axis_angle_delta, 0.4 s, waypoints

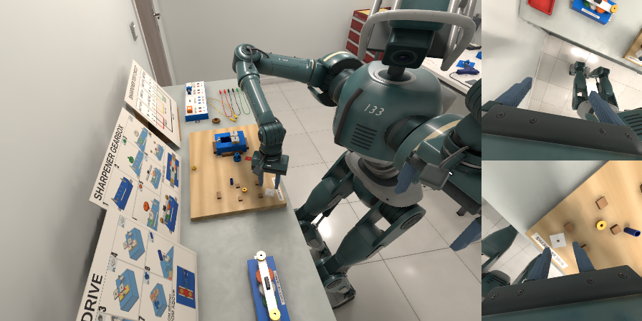R 357 -42 57, 0 -1 -100, 84 -54 1, 42. L 231 347 334, 0 0 -100, 0 -100 0, 110. Base. Camera 595 513 706, -19 -72 -67, -95 29 -5

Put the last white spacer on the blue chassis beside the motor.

right position: -0.1 0.8 -1.0; rotation: 0.93 -0.32 -0.17 0.4; gripper: 4.3
left position: 0.0 0.0 0.0
base: 0.0 0.0 0.0
